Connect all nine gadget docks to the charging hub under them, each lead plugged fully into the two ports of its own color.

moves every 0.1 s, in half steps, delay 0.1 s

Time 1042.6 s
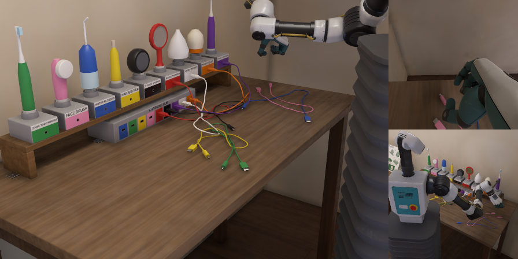C522 R569600678482592535589500546015t517526607i517568608m507544574r490540566l478539560e627562613

R507562430507530502500
R499564435507530502500
R479560452506524500500
R461552470504514502500
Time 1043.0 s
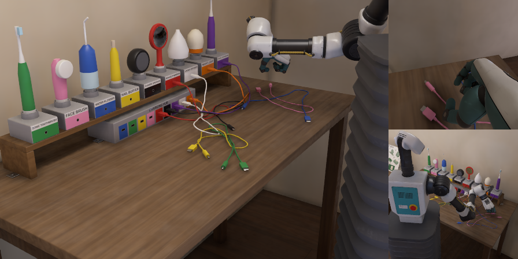C522 R571612665488590542596500527015t517526607i517568608m507544574r490540566l478539560e623570601

R457536487503506500500
R465522496
R479510500
hold
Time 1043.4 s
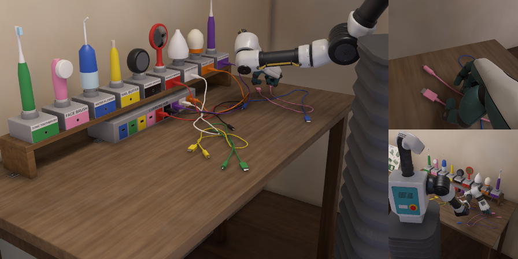C522 R563621661491589545598499520015t517526607i517568608m507544574r490540566l478539560e609570593

hold
hold
hold
R499508520498498501500
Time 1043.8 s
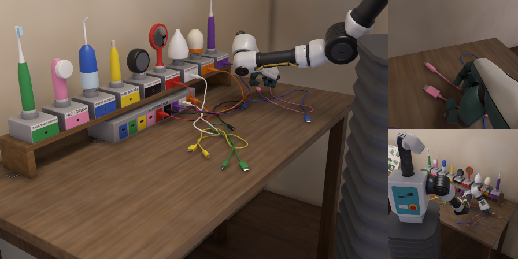C522 R562622662491589545598500520015t517526607i517568608m507544574r490540566l478539560e609570593

R495518539498494501500
R494526545500494500500
R495530534500494500500
R497528518
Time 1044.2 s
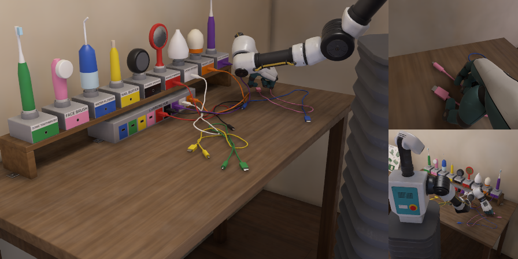C522 R561625668490589544597500523015t517526607i517568608m507544574r490540566l478539560e605567595

R501522504
R502512496
R502502496
hold
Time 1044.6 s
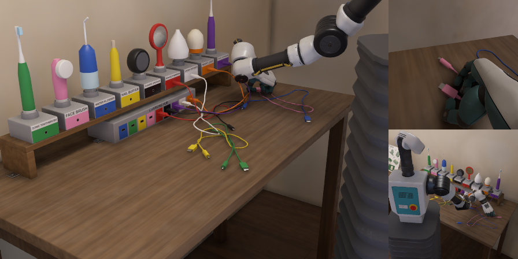C522 R561631671489589544597500524015t518526606i517568608m507544574r490540566l478539560e601565595

hold
Rt500505500i501495500
hold
hold
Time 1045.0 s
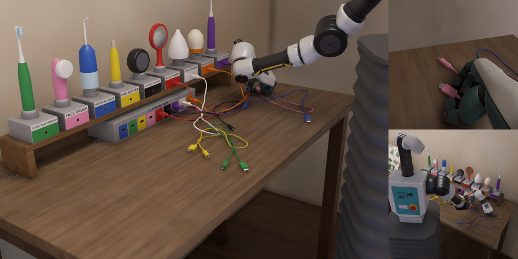C522 R561631670489589544597500524011t518529606i518565608m507544574r490540566l478539560e601565595

R503498497i500495500
Ri500495500
Rt499497500
Rt499499500i500499500
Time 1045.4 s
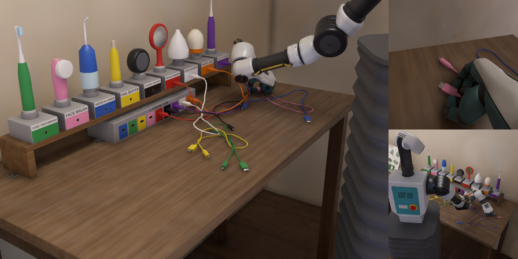C522 R561631671489589544597500524007t518530606i518560608m507544574r490540566l478539560e601565595

Rt500504498i501497498m500500499r500500499l501500499
Rt501510496i502493496m500500497r500500497l501500497
Rt501512495i502490495
Rt501508497i501492496m500500497r500500497
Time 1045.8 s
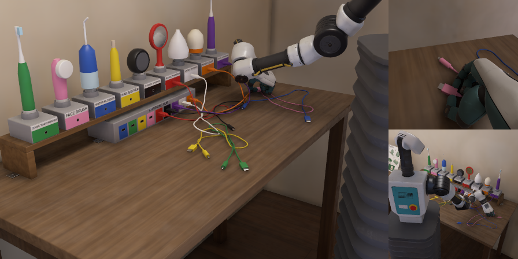C522 R561631670489589544597500524005t518532605i519560607m507544571r490540564l479539557e601565595

Rt500506498i500493497m500500497r500500497l501500497
Rt500505498m500500497
Rt500506497m500500497r500500497
Rt501507496i502491496m500500497r500500497l500500498
